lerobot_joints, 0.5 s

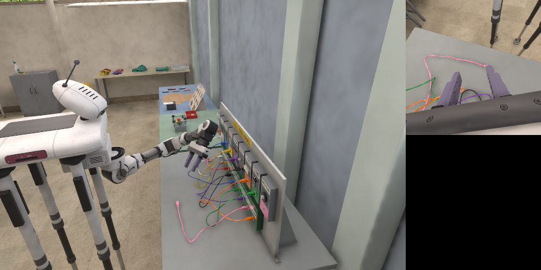R joints -33 87 58 96 43 116 71, 601 -138 226, -60 -27 -75, -41 91 -1, 45. Torso joints 565. Base. Camera 375 -1157 879, 26 87 -42, 95 -30 -4
{"j1.pos": -33.4, "j2.pos": 86.8, "j3.pos": 58.0, "j4.pos": 95.8, "j5.pos": 43.3, "j6.pos": 116.3, "j7.pos": 70.8, "grip.pos": 41, "t1.pos": 564.8, "forward.pos": 0.0, "left.pos": 0.0, "turn_left.pos": 0.0}

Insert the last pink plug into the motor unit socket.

{"j1.pos": -30.4, "j2.pos": 109.4, "j3.pos": 83.7, "j4.pos": 96.8, "j5.pos": 32.6, "j6.pos": 115.9, "j7.pos": 115.3, "grip.pos": 41, "t1.pos": 565.7, "forward.pos": 0.1, "left.pos": 0.0, "turn_left.pos": 0.0}
